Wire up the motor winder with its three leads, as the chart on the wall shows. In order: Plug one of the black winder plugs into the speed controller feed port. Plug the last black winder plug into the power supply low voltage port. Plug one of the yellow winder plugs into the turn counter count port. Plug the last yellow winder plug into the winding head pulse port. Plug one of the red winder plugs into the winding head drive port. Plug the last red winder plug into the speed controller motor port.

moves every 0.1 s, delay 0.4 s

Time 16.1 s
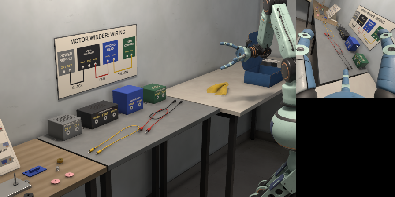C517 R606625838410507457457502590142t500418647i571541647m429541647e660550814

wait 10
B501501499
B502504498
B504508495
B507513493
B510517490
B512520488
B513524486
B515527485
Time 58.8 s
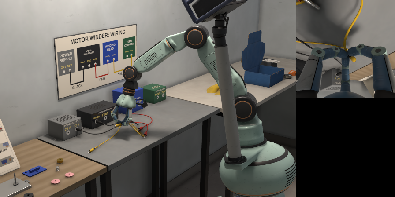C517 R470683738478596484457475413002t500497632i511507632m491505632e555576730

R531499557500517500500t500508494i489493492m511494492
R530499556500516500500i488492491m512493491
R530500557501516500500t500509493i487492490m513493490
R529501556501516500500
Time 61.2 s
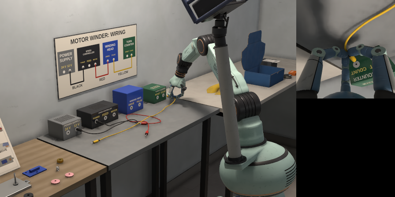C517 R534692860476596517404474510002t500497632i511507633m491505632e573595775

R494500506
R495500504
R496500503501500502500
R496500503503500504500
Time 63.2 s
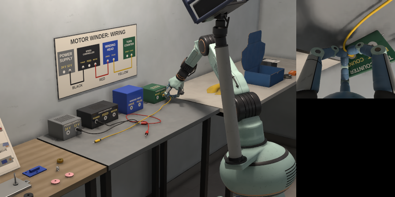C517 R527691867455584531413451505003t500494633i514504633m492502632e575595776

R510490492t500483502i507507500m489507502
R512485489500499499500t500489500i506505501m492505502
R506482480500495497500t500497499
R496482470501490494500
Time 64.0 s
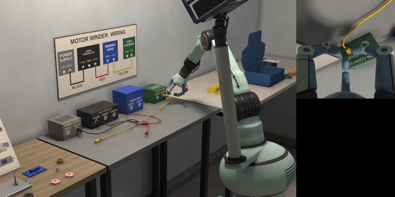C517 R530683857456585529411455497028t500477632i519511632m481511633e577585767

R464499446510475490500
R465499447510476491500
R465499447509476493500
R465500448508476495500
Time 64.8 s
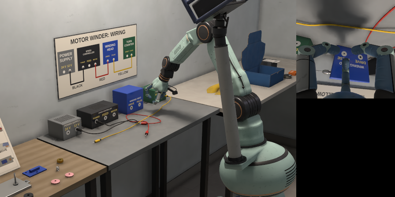C517 R501681811462589525431491429028t500478632i519511632m481511633e569573743

R464500447502473498500
R465500447501473498500
R465500446501472497500
R464501447501471497500
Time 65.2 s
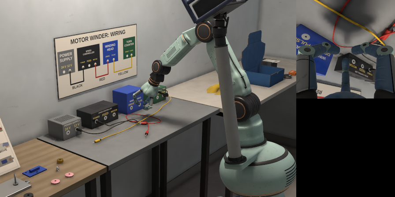C517 R485681787459590517463501407028t500478632i519511632m481511633e566571737

R465501449500472497500
R464500447500471496500
R465500448501471495500
R466501449501472495500
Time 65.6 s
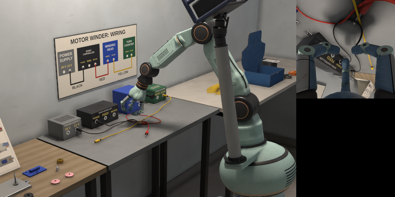C517 R470682764459591502505504400028t500478632i519511632m481511633e560574734

R468501452501474495500
R470501455501475496500
R475501463501479497500
R480500470501483497500
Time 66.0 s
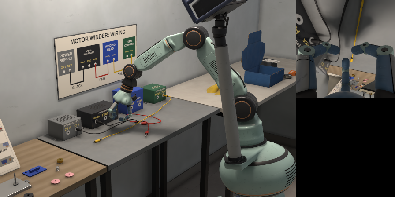C517 R455682740469594488547504412028t500478632i519511632m481511633e548580730

R485500478501488498500
R491501486501493499500
R496500494500497499500
hold
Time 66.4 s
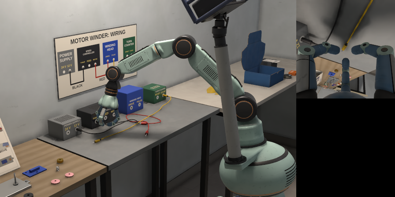C517 R444682723480596481574502432028t500478632i519511632m481511633e537589725

hold
R500500500
R500501500
R500507499
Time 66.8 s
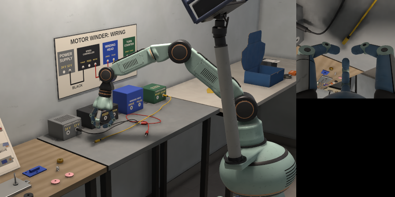C517 R442682719483597481578501438028t500478632i519511632m481511633e534592724

R500513499500499501500
R500520499
R500526498
R499523498500499500500
R500518499
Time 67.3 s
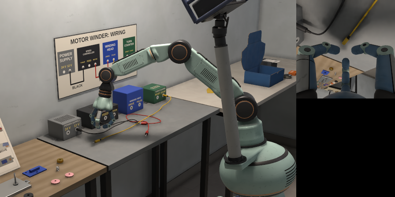C517 R442684719483597481578501438028t500478632i519511632m481511633e533593724

R500514500
R500510500
R500508500
R500507500
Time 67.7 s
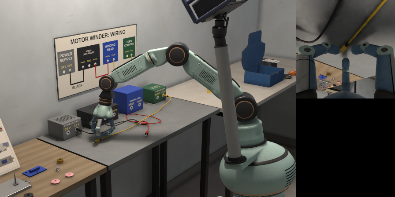C517 R441694718483597480579502439028t500478632i519511632m481511633e530597724

R500505500
hold
Ri502500502
Ri502500503
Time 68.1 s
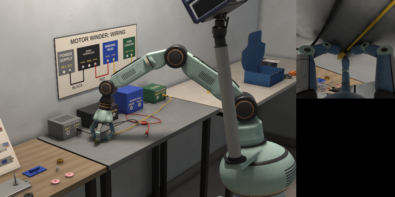C517 R442698718483597480579502439028t500478632i519511632m481511633e529598724

Rt500505500i499498502m505497499
R500503499i498498502m505497500
R500504499t500505500i498498502
Rt500504500i498498502m504497500
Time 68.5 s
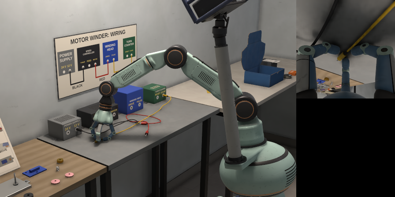C517 R442698718483597481579502439027t500478632i518511631m481511633e529598724

R499504499t500504500i498498502m504497500
Rt500504500i497498501m505497500
Rt500499500i497498501m500500499
Ri497498501
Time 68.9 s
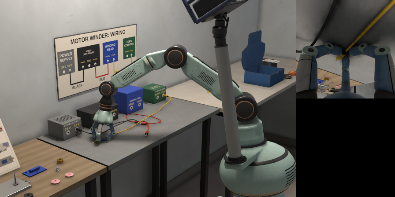C517 R442699718483597481579502439016t500484632i514509631m486508633e529598724

R500504499i497498501
Ri497498501
Ri497498501
Ri497498501
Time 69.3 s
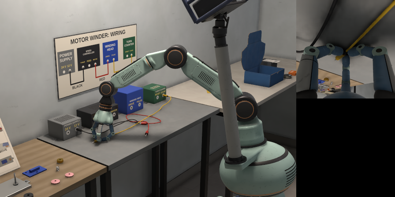C517 R442699718483597481579502439012t500484633i510507632m488508633e529598724

Ri497498501
R499503499i497497501
Ri497497501
Rt500503499i499499499m502498499
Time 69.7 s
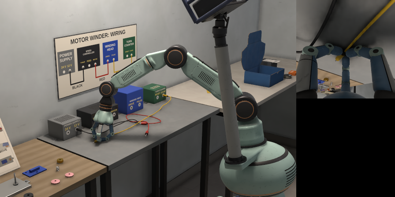C517 R442699718483597481579502439010t500484633i506505632m488508632e529598724

Rt500507496i496497495m507496495
Rt500510494i492494491m511493492
Rt500510494i491493491m511493492
R499500499
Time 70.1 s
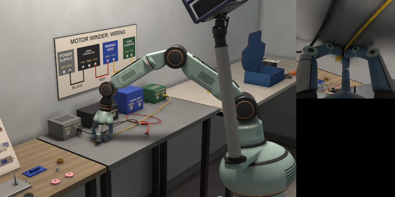C517 R442699718483597481579502439007t500484633i503503632m488507632e529598724

R499497499
R500492499i491493492
R500486500t500506497i494495495m506495496
R500484500
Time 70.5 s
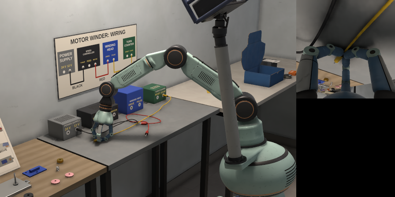C517 R442699718483597481579502439003t500486631i502503630m491506631e529598724

R500483500
R500485500
R500490500
R500494500
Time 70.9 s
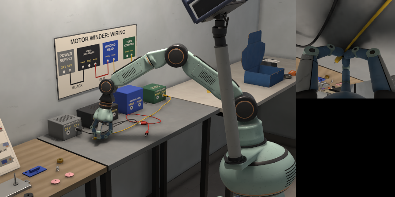C517 R442694718483597480579502439003t500486632i502503631m491506631e531596724

hold
hold
hold
R504498507500503500500
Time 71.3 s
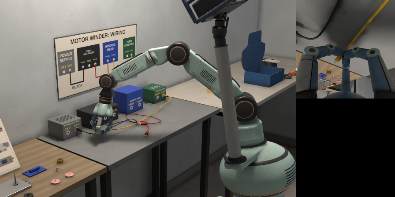C517 R442689718483597480579502439003t500486632i502503631m491506631e532594724

R508495515500507500500
R514491524500511499500
R519490533500515499500
R525490542501519499500
R529492548501522499500t500507496i493494494m507495494
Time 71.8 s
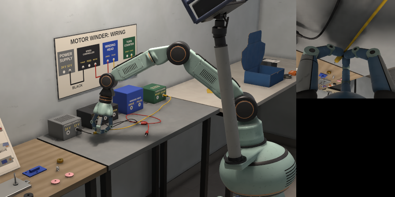C517 R443688720482597481577502436003t500486632i502503631m491506631e534592725

R530494551501523498500t500508496i492494493m508494494
R531495552501524498500t500509495i491493492m509493493
R531497552501524498500i490493491m510493492
R530498551501524498500t500509495
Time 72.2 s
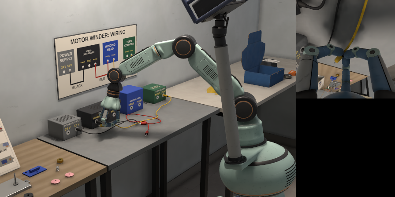C517 R452684736479597486559502419003t500486632i502503631m491506631e543584730

R531499552500524498500
R531500552500524498500
R530502552500524498500
R530503551501524498500
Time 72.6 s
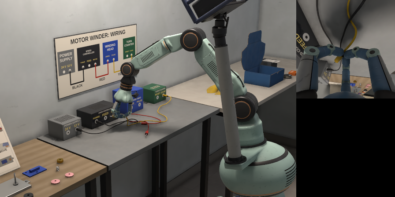C517 R466683759477597495526501403003t500487632i502503631m491506631e552580736

R531504552501524498500
R530506552500523498500
R527509549500522498500
R523513542500519499500i491493492m509493493
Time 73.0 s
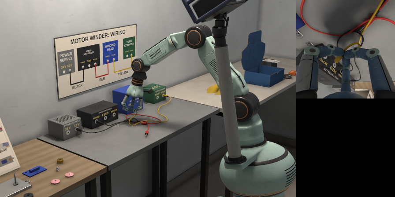C517 R479683782479598502488500401003t500487632i502503631m491506631e557579742

R518514534500515499500i490492491m510493492
R512514526500512499500t500508495i491493492m509494493
R507511518501508499500t500507496i492494493m508494494
R505508512501505499500i493494494m507495494
